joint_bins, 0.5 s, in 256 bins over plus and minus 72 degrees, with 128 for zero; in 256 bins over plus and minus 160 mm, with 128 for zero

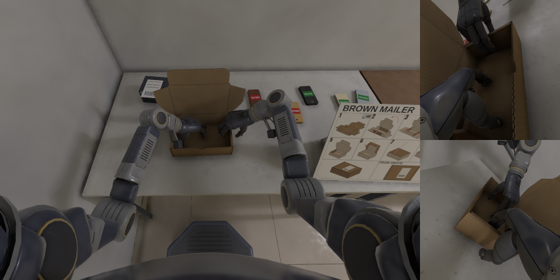R joints 11 32 -14 61 54 -90 -91, 504 -85 40, 5 18 -98, -4 98 17, 47, tips 15 16 125, 24 77 125, 6 77 125, -10 37 63, -22 39 60. L joints 19 21 -33 78 39 -69 -49, 497 70 16, 2 -1 -100, -52 86 -1, 80, tips 13 1 124, 24 -94 126, 6 -94 125, -10 -41 64, -21 -39 58. Torso joints 617. Base. Head 0 59. Camera 92 -2 683, 52 0 -86, 0 -100 0

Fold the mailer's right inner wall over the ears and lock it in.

129 130 129 145 129 116 142 124 128 128 128 128 128 128 128 128 128 128 131 132 128 128 128 132 129 124 136 128 122 134 210 128 128 128 128 128 128 128 128 128 128 128 128 128 128 128 129 128 128 128 128 128
